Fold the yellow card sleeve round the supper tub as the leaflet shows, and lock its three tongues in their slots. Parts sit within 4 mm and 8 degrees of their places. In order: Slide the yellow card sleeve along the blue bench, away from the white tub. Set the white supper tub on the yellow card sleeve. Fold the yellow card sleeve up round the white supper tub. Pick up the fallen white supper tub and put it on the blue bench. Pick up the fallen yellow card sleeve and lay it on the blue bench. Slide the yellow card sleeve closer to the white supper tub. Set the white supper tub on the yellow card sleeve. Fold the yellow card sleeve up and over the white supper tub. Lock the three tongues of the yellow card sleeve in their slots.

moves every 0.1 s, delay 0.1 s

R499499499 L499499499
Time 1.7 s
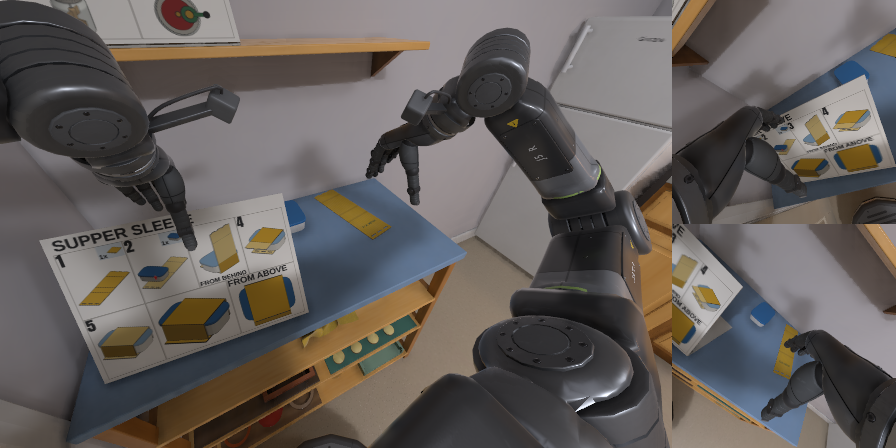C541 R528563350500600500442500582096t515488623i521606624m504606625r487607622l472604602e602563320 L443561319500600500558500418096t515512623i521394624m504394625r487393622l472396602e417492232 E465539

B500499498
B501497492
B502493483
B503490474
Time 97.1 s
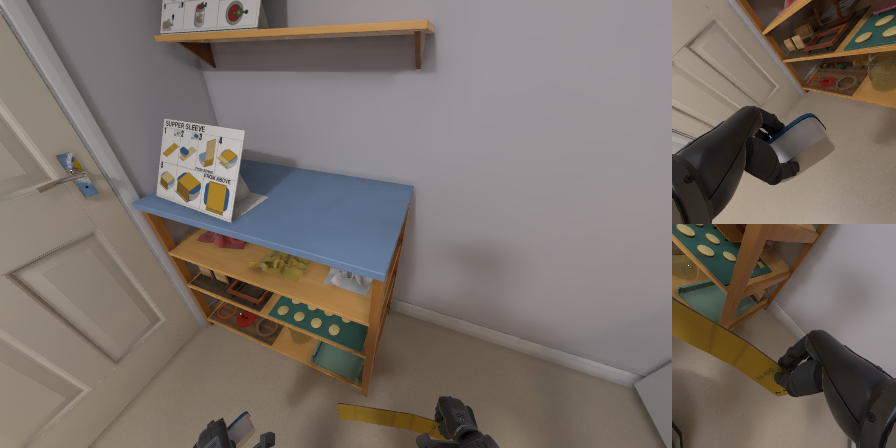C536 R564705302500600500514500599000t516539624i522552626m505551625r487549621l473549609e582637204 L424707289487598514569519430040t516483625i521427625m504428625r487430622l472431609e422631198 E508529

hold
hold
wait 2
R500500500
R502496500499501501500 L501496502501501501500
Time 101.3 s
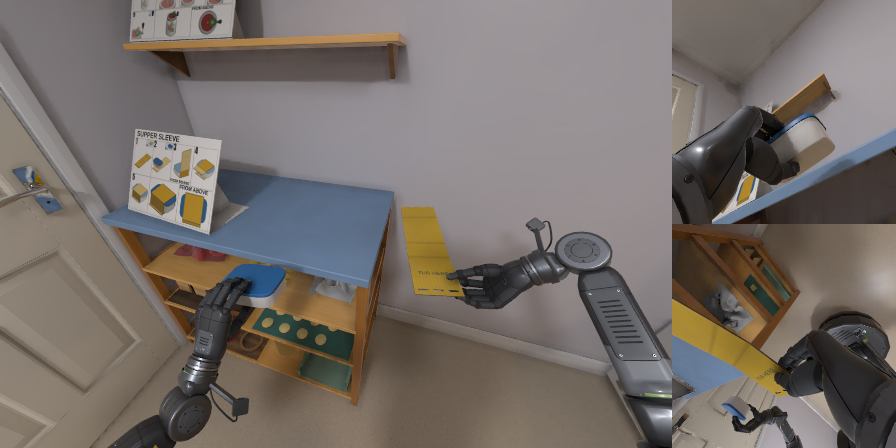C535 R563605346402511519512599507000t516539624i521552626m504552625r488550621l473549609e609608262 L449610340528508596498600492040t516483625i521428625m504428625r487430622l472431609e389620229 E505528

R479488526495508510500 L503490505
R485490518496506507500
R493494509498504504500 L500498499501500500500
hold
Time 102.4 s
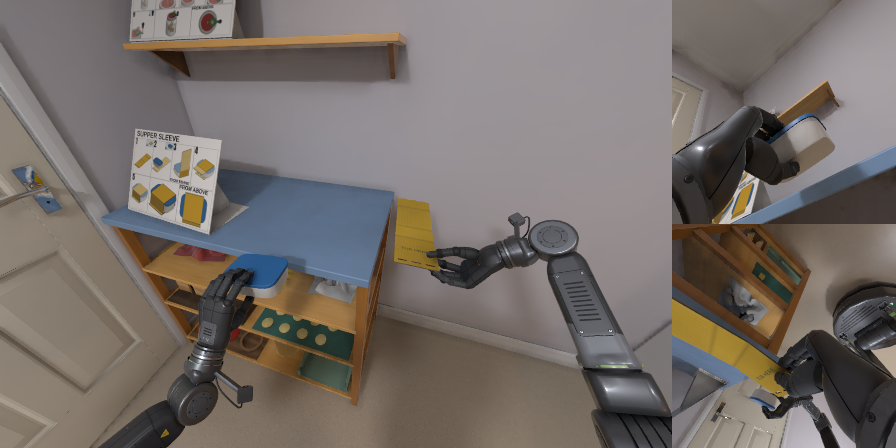C535 R556601356404500529500600500000t516540624i521552626m504552625r488550621l473550609e601608270 L450607342529502596499600498040t516483625i521428625m504428625r487430622l472431609e390621234 E505528

hold
hold
Lt500465490l501501499
L500499500
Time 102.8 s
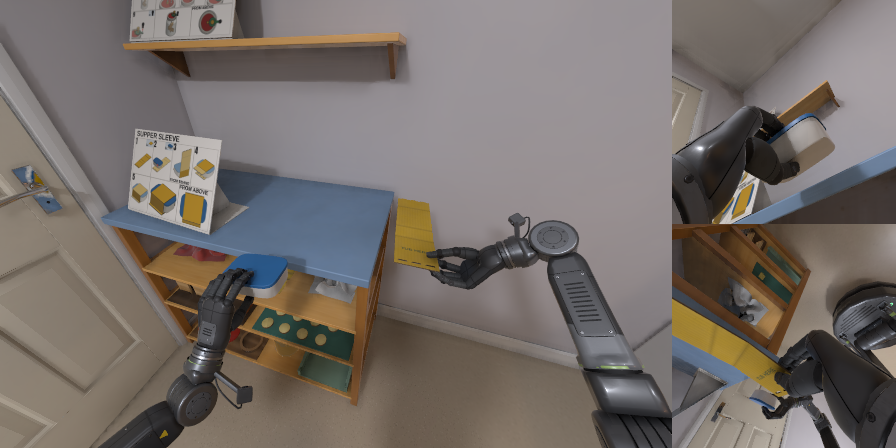C535 R556601356404500529500600500000t516540624i521552626m504552625r488550621l473550609e601608270 L450607342529502596499600498040t516483625i521428625m504428625r487430622l472431609e390620233 E505528

R495501505t503524489i498479490r500499500l501499500 L503500507501501501500
R490505514500500499500 L506500515502501502500
R485508521499500498500 L509501522502502502500
R484509523 L509502525501502503500
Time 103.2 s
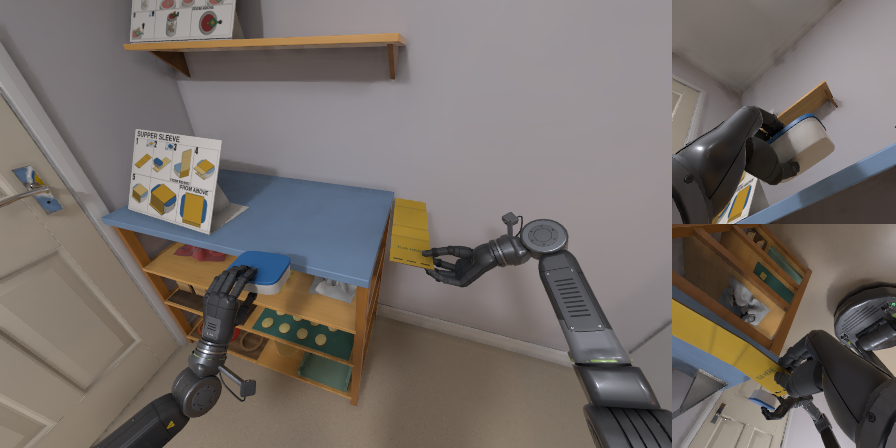C535 R553602359404501529501600499000t516540624i521552626m504552625r488551621l473549609e599608272 L451607346530502595497600499040t516483625i521428625m504428625r487430622l473431609e391621237 E505528

R483509522500500498500 L510502526501502503500
R484508522 L510501525502502503500e512503524
R484508522500501498500 L510501525502502503500e512503525
R484509522499501498500 L510502525502502503500e511501525
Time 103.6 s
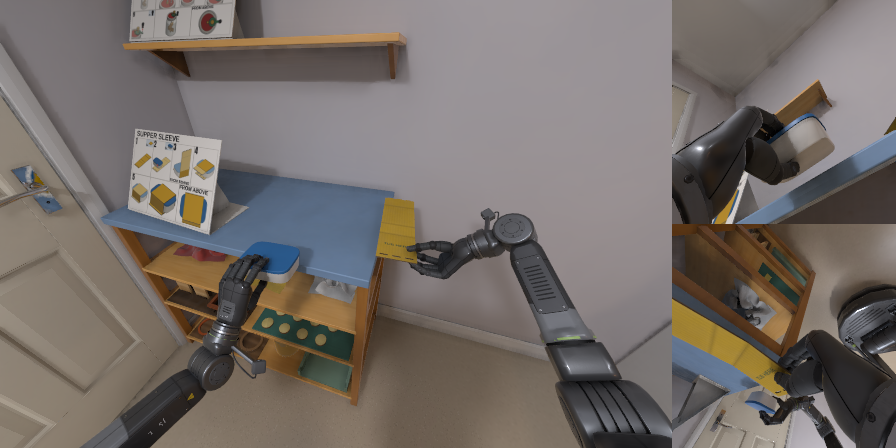C535 R547607368404503529503600499000t516540624i521552626m504552625r488551621l473549609e593605279 L455609356533501595494600501040t516483625i521428625m504428625r487430622l473431609e394622246 E505528

R484509522 L509502524502502503500e510499525
R484508523500500499500 L509501522502502503500e508495524
R485508521500501498500 L506500514e504495517
R486508520
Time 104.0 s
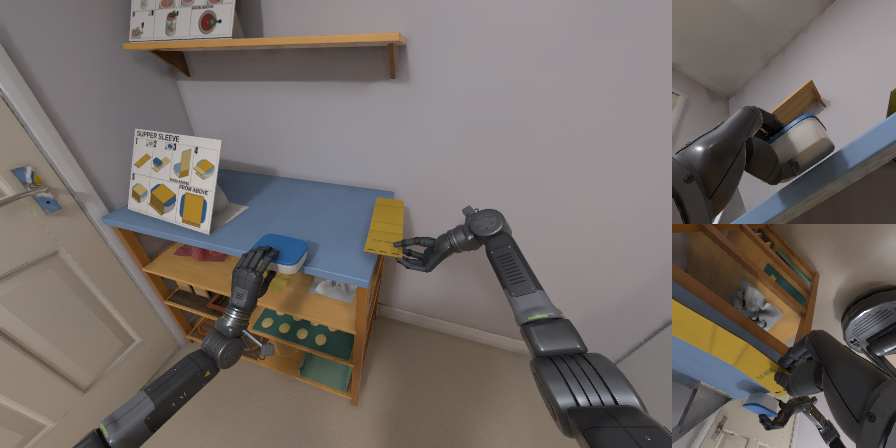C535 R540611377404505529504600498000t516540624i521552626m504552625r488551621l473549609e586600285 L459610365535501594490599503040t516483625i521428625m504428625r487430622l473431609e398622256 E505528

R490505513 L500498500
R495501505500500499500
R500499500
hold
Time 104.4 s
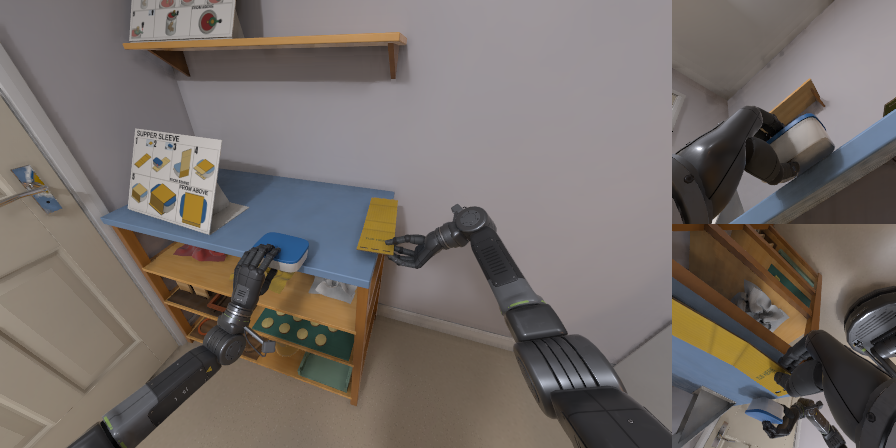C535 R537613382405507529506600498000t516540624i521552626m504552625r488551621l473549609e581596290 L459610366535501594489599503040t516483625i521428625m504428625r487430622l473431609e399621258 E505528

hold
R496501501 L502500504500500500500
R492503502499500501500 L504501508
R491506502 L505503508
